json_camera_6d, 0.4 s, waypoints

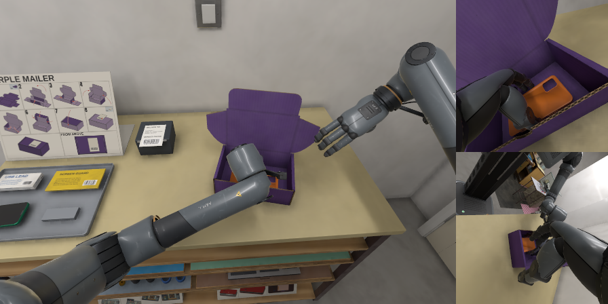R 294 -23 603, -21 47 86, -84 36 -40, 75, tips 16 1 123, 28 92 125, 6 93 125, -17 92 121. L 85 90 722, 5 72 69, -18 69 -70, 83, tips 17 1 124, 28 -96 125, 6 -101 125, -17 -98 121. Base. Camera 1443, 0 -71 -70
{"right": {"position": [0.294, -0.023, 0.603], "rotation": [0.498, 0.807, -0.318, -0.842, 0.361, -0.400], "gripper": 0.075, "thumb": [0.016, 0.001, 0.123], "index": [0.028, 0.092, 0.125], "middle": [0.006, 0.093, 0.125], "ring": [-0.017, 0.092, 0.121]}, "left": {"position": [0.085, 0.090, 0.722], "rotation": [0.982, 0.090, -0.164, -0.180, 0.690, -0.701], "gripper": 0.083, "thumb": [0.017, 0.001, 0.124], "index": [0.028, -0.096, 0.125], "middle": [0.006, -0.101, 0.125], "ring": [-0.017, -0.098, 0.121]}, "base": [0.000, 0.000, 0.000]}

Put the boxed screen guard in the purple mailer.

{"right": {"position": [0.293, -0.023, 0.603], "rotation": [0.498, 0.807, -0.318, -0.842, 0.361, -0.400], "gripper": 0.074, "thumb": [0.017, 0.002, 0.123], "index": [0.028, 0.092, 0.125], "middle": [0.006, 0.092, 0.125], "ring": [-0.016, 0.092, 0.121]}, "left": {"position": [0.085, 0.047, 0.680], "rotation": [0.982, 0.090, -0.165, -0.181, 0.689, -0.702], "gripper": 0.085, "thumb": [0.017, 0.004, 0.124], "index": [0.028, -0.096, 0.125], "middle": [0.006, -0.098, 0.125], "ring": [-0.017, -0.098, 0.121]}, "base": [0.000, 0.000, -0.001]}
